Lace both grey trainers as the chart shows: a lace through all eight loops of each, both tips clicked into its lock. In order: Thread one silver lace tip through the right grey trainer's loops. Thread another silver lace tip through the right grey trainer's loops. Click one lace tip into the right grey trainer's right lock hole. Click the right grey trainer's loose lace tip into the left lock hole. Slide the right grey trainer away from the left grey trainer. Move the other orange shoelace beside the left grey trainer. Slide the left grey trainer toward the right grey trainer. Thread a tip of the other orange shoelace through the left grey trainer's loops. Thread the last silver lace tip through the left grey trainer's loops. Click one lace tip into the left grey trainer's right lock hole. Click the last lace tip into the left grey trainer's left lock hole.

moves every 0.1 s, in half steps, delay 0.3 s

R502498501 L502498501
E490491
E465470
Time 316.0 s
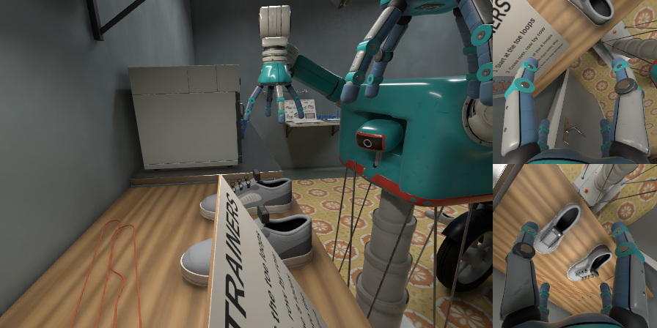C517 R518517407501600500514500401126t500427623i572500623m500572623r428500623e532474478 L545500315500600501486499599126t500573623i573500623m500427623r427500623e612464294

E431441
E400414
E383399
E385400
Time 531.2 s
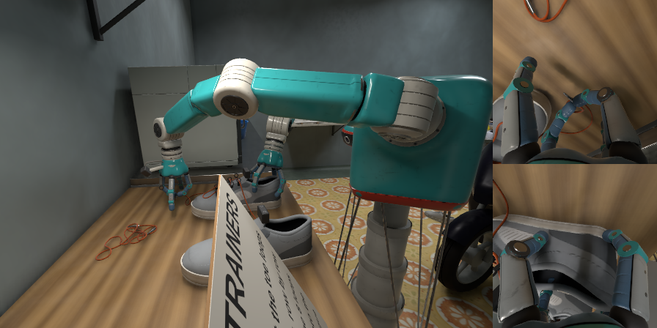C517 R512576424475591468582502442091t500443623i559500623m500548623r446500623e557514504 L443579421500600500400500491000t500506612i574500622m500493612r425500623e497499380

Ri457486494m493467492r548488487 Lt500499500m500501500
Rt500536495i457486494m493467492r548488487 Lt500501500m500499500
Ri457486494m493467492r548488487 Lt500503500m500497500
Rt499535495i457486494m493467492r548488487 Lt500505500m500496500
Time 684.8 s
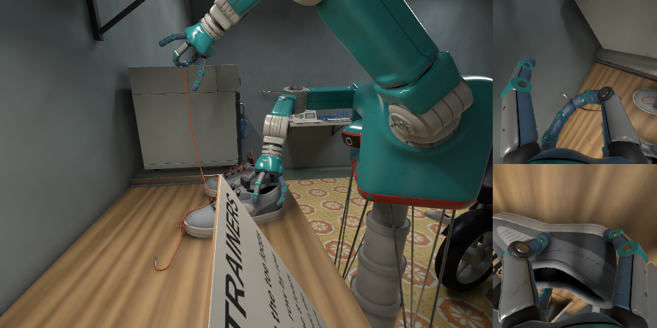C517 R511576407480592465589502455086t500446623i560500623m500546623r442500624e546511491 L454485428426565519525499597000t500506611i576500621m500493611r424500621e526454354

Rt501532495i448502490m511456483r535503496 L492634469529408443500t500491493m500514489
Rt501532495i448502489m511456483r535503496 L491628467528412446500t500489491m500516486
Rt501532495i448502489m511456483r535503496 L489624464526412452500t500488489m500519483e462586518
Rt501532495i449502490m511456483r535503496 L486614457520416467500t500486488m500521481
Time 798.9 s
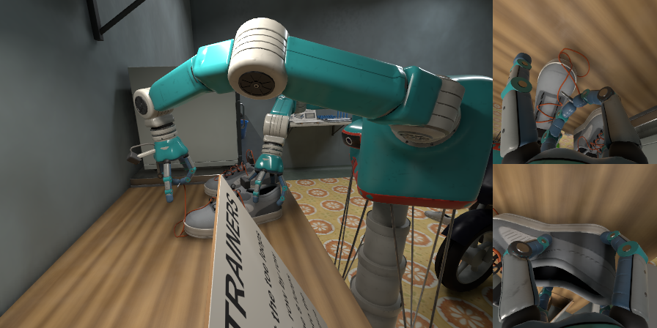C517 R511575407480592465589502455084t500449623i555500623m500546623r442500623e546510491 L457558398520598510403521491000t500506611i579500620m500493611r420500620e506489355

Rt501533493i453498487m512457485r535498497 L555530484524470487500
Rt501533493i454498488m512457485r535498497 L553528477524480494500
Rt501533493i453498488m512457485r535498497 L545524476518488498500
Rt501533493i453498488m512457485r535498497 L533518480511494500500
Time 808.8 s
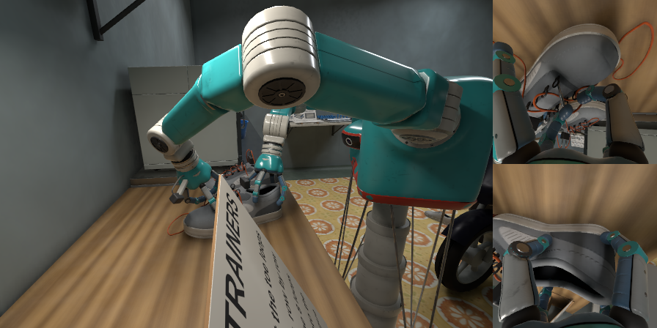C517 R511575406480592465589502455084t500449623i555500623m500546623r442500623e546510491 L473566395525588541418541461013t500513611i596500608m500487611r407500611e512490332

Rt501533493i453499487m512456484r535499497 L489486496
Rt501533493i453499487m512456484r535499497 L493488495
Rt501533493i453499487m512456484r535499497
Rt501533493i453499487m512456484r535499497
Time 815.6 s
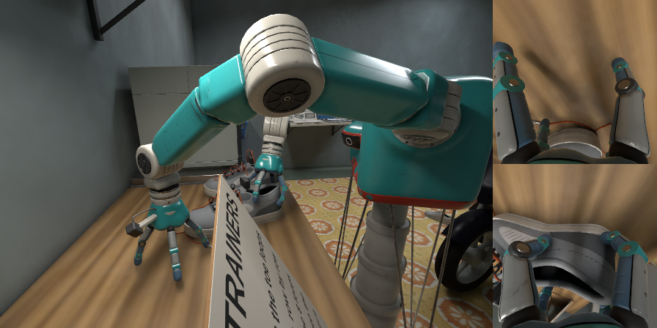C517 R511575406480592465590502456084t500449623i555500623m500546623r442500623e546510491 L458583362500600500407500462126t500573623i596500609m500427623r404500608e512493331

Rt501532493i453499487m512456484r535499497
Rt501532493i453499487m512456484r535499497
Rt501532493i453499487m512456484r535499497
Rt501532493i453499487m512456484r535499497
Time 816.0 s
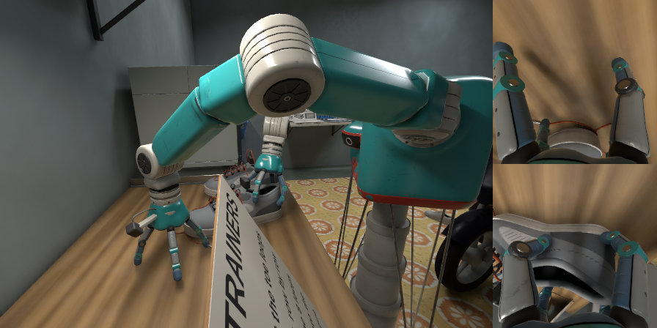C517 R511575406480592465590502456084t500449623i555500623m500546623r442500623e546510491 L458583362500600500407500462126t500573623i596500609m500427623r404500608e512493331

Rt501532493i453499487m512456484r535499497
Rt501532493i453499487m512456484r535499497
Rt501532493i453499487m512456484r535499497
Rt501525496i463499493m507462489r527499499
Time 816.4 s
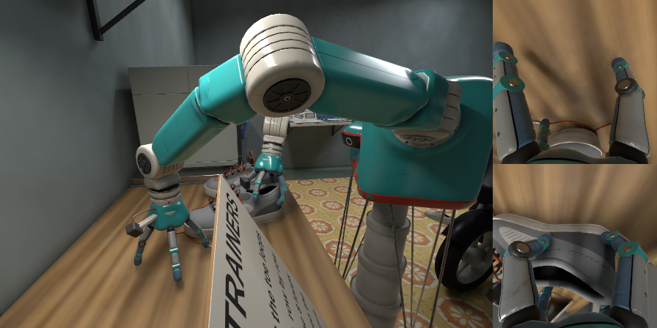C517 R511575406480592465590502456084t500449623i555500623m500546623r442500623e546510491 L458583362500600500407500462126t500573623i596500609m500427623r404500608e512493331

Rt500509500i487500500m503488499r509500501 L499490497497498501500
Rt500499500i501500500m500501500r499500500 L495482496494494504500
Rt500498500i502500500m500502500r498500500 L490466492489490507500
Rt500497500i504500500m500503500r497500500 L484454490484486509500
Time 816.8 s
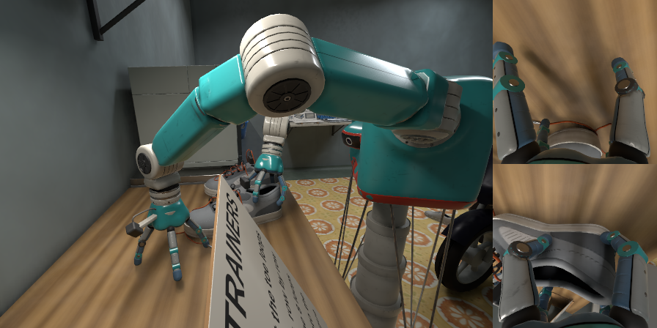C517 R511575406480592465590502456084t500449623i555500623m500546623r442500623e546510491 L458583362500600500408500462126t500573623i596500609m500427623r404500608e512493331

Rt500497500i505500500m500503500r496500500 L481446489480482510500e503480510
R502500501t500487500i515500500m500518500r487500500 L481444489480480510500
R504490506t500487500i520500499m500519499r486500499 L484446492483474505500
R509476512t500491500i521500498m500513499r493500500 L490448503491468497500
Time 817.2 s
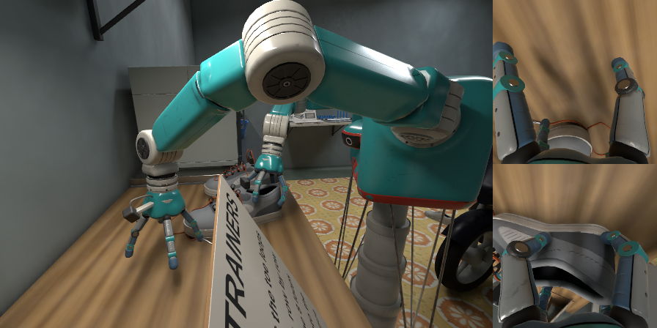C517 R511575406481592465590502456092t500445623i555500623m500550623r438500623e546510491 L454574359494599488412490453126t500573623i596500609m500427623r404500608e512488333

R511446521t500498500i505500499m500504499r502500500 L500454519498460487500
R516422527499500502500t500507501i494500501m500496500r507500501 L505458527506452479500
R509412533499502508500t500517500i485500501m500488500r513500500 L509462533511448474500
R495412532500504519500t500512500i487500501m500488500e511438540 L511462536513446475500
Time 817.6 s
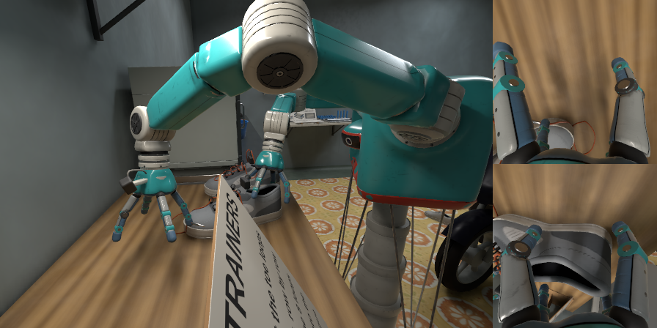C517 R512572408481591465590502456121t500432623i575500622m500567623r425500623e546509493 L452565359498598480423486438126t500573623i596500609m500427623r404500608e512485336

R472420530499506538500t500505499i488500500m500488500r510500499e514434533 L511464536514446473500
R451430525500508553500t500501500i489500500m500488500r510500500 L513464534514446473500
R435434526498510563500t500501500i489500500m500488500r511500500 L515468540513448475500
R429438525496512569500t500503500i489500500m500488500r511500500 L518472545513450475500
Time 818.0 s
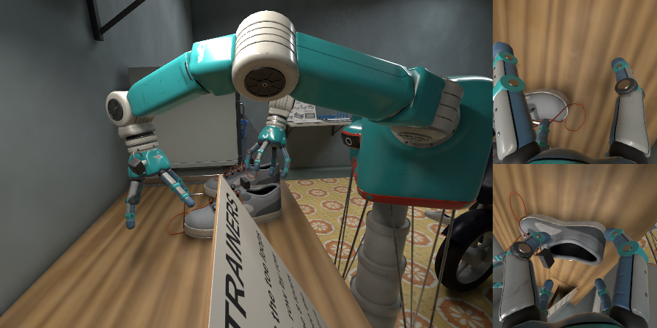C517 R510552416466587465587515453095t500446623i559500623m500554623r440500624e549494503 L454556367525597494455506411126t500573623i596500609m500427623r404500608e507489347

R425448524495512573500t500506500i488500500m500488500r511500500 L523478553514454478500
R424460522491510573500t500508500i488500500m500488500r511500500 L526482558516456480500
R430482517485506571500t500509500i488500500m500488500r512500500 L526484556515458482500
R435502515479504569500t500508500i488500500m500488500r512500500 L527486554513460481500
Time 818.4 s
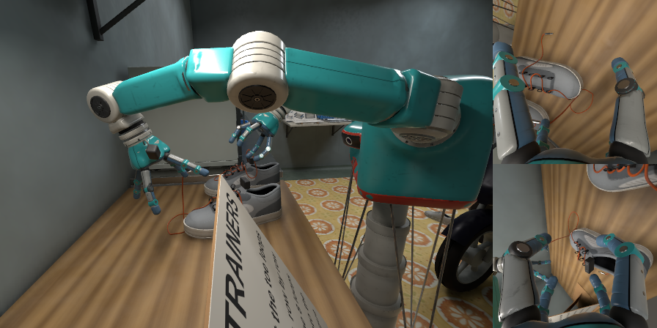C517 R494540422426560468566552446078t500449623i545500623m500540623r453500623e550489507 L458550378541590516493521402126t500573623i596500609m500427623r404500608e506493350

R452510510482502555500t500511500i488500500m500489500r512500500 L526486558513462481500
R468510507488500538500t500512500i488500500m500494500r513500500 L526484558515460482500
R484504503494500521500t500513500i494500500m500496500r506500500 L528484557515460482500
R497500501497500508500t500512500i495500500r506500500 L528484553514462484500e513484471
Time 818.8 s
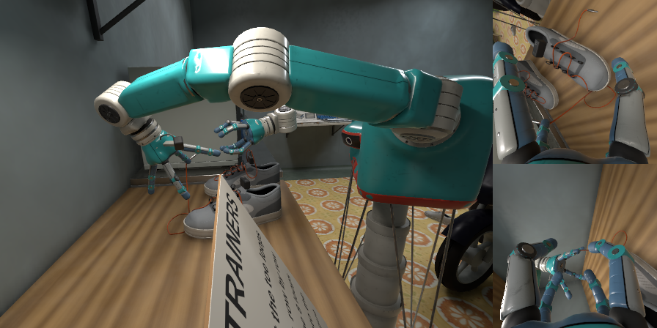C517 R481538425408520467537568437056t500459624i533500623m500528623r465500624e548502509 L463548389545582535522528406126t500573623i596500609m500427623r404500608e506493347

Rt500506498i491500497m500491497r510500497 L521488542511470487500
Rt500503500i498500500m500499500r503500500 L514490526507480492500
Rt500506498i492500497m500493497r508500497 L508494513504490495500
Rt500500501i502500501m500503501r499500501
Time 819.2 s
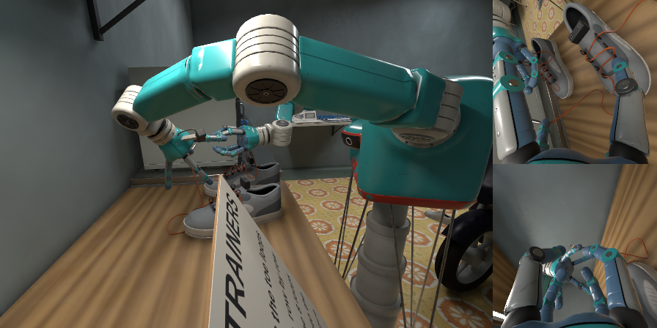C517 R478538425406506466529570434033t500475623i523500623m500522623r476500623e548513510 L468544402542571557552532421126t500573623i596500609m500427623r404500608e509489340

Rt500500501
Rr497500501
hold
hold
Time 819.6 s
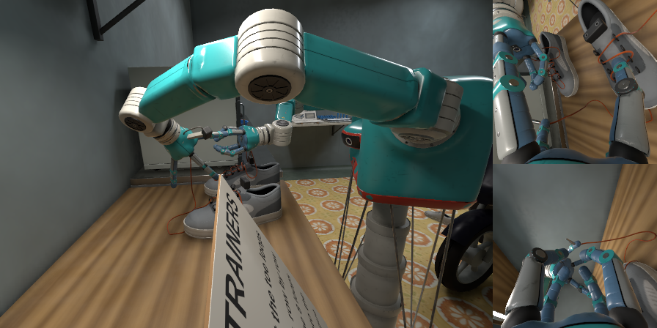C517 R478538425406506466529570434028t500477623i520500622m500519622r480500622e548512510 L469544404541569560557532424126t500573623i596500609m500427623r404500608e509489339

Rt500501499m500501500
hold
hold
hold
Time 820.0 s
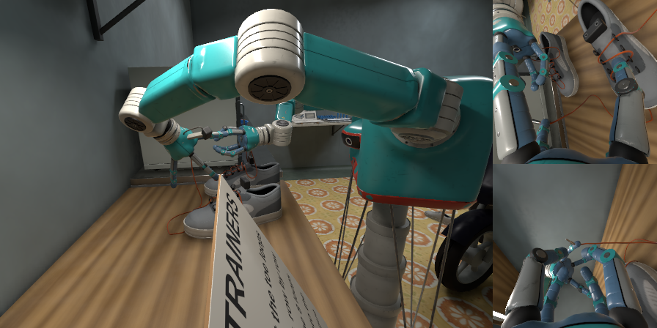C517 R478538426406506466529570434032t500477624i522500623m500522623r478500623e548513510 L469544404541569560556532424126t500573623i596500609m500427623r404500608e509489339

hold
hold
hold
hold
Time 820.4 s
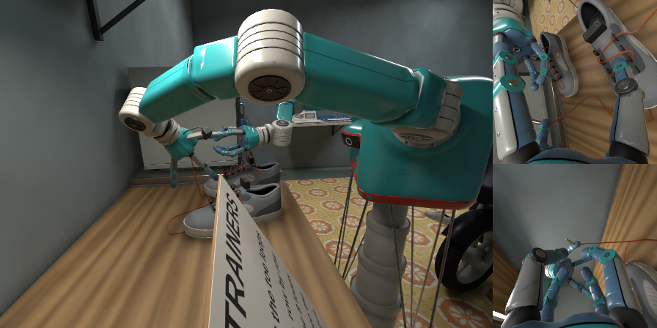C517 R478538425406506466529570434031t500478623i522500623m500523623r478500623e548513510 L469544404541569559556532424126t500573623i596500609m500427623r404500608e509489339

hold
hold
hold
hold
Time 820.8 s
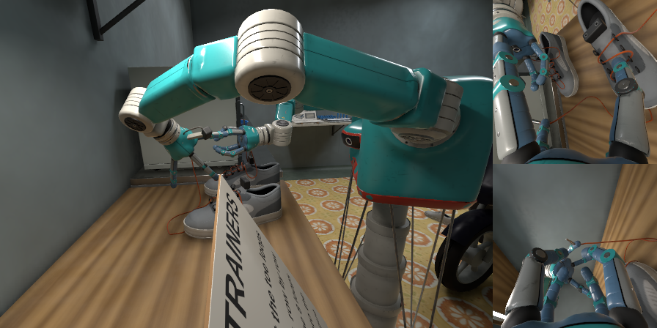C517 R478538425406506466529570434031t500478623i522500623m500523623r478500623e548513510 L469544404541569559556532424126t500573623i596500609m500427623r404500608e509489339

hold
hold
hold
hold
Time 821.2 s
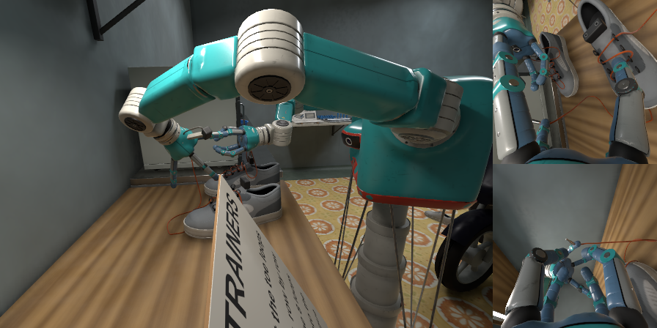C517 R478538425406506466529570434031t500478623i522500623m500523623r478500623e548513510 L469544404541569559556532424126t500573623i596500609m500427623r404500608e509489339

hold
hold
hold
hold
